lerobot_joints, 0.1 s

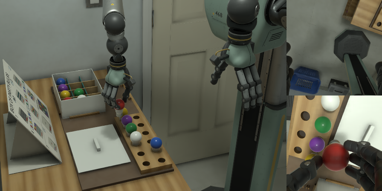R joints 91 40 -108 109 -73 -5 148, 477 -194 187, 0 1 -100, 99 17 0, 40, tips 0 -27 145, 23 23 146, 0 31 147, -23 24 146. L joints 151 56 -130 130 -81 32 -115, 396 296 446, 0 0 -100, 0 -100 0, 126, tips 0 76 145, 23 -74 147, 0 -74 147, -23 -74 147. Torso joints 873. Base. Camera 1145 987 1014, -47 -72 -51, -84 55 0
{"right_j1.pos": 91.1, "right_j2.pos": 40.4, "right_j3.pos": -108.2, "right_j4.pos": 108.9, "right_j5.pos": -72.5, "right_j6.pos": -4.8, "right_j7.pos": 147.7, "right_grip.pos": 31, "right_thumb_x.pos": 0.0, "right_thumb_y.pos": -26.7, "right_thumb_z.pos": 144.7, "right_index_x.pos": 23.0, "right_index_y.pos": 23.1, "right_index_z.pos": 145.6, "right_middle_x.pos": 0.0, "right_middle_y.pos": 30.5, "right_middle_z.pos": 147.0, "right_ring_x.pos": -23.0, "right_ring_y.pos": 23.8, "right_ring_z.pos": 145.6, "left_j1.pos": 150.7, "left_j2.pos": 55.6, "left_j3.pos": -129.6, "left_j4.pos": 129.9, "left_j5.pos": -81.3, "left_j6.pos": 32.2, "left_j7.pos": -114.7, "left_grip.pos": 100, "left_thumb_x.pos": 0.0, "left_thumb_y.pos": 75.7, "left_thumb_z.pos": 144.9, "left_index_x.pos": 23.0, "left_index_y.pos": -74.0, "left_index_z.pos": 146.6, "left_middle_x.pos": 0.0, "left_middle_y.pos": -74.0, "left_middle_z.pos": 146.6, "left_ring_x.pos": -23.0, "left_ring_y.pos": -74.0, "left_ring_z.pos": 146.6, "t1.pos": 872.7, "forward.pos": 0.0, "left.pos": 0.0, "turn_left.pos": 0.0}

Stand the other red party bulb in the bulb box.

{"right_j1.pos": 92.6, "right_j2.pos": 47.7, "right_j3.pos": -110.4, "right_j4.pos": 109.1, "right_j5.pos": -71.4, "right_j6.pos": -4.2, "right_j7.pos": 142.1, "right_grip.pos": 20, "right_thumb_x.pos": 0.0, "right_thumb_y.pos": -21.3, "right_thumb_z.pos": 143.5, "right_index_x.pos": 23.0, "right_index_y.pos": 23.6, "right_index_z.pos": 146.0, "right_middle_x.pos": 0.0, "right_middle_y.pos": 22.3, "right_middle_z.pos": 145.2, "right_ring_x.pos": -23.0, "right_ring_y.pos": 24.3, "right_ring_z.pos": 145.3, "left_j1.pos": 150.7, "left_j2.pos": 55.5, "left_j3.pos": -129.5, "left_j4.pos": 129.9, "left_j5.pos": -81.3, "left_j6.pos": 32.3, "left_j7.pos": -114.7, "left_grip.pos": 100, "left_thumb_x.pos": 0.0, "left_thumb_y.pos": 75.7, "left_thumb_z.pos": 144.9, "left_index_x.pos": 23.0, "left_index_y.pos": -74.0, "left_index_z.pos": 146.6, "left_middle_x.pos": 0.0, "left_middle_y.pos": -74.0, "left_middle_z.pos": 146.6, "left_ring_x.pos": -23.0, "left_ring_y.pos": -74.0, "left_ring_z.pos": 146.6, "t1.pos": 872.3, "forward.pos": 0.0, "left.pos": 0.0, "turn_left.pos": 0.0}
